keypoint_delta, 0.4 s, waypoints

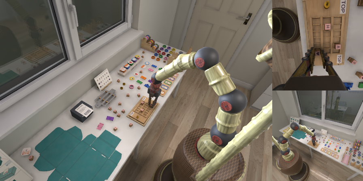R 201 1033 855, 0 100 -1, -85 1 53, 22. Base. Camera 1085, 5 72 69, 100 -7 0

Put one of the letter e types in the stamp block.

R500498500509500494491500506
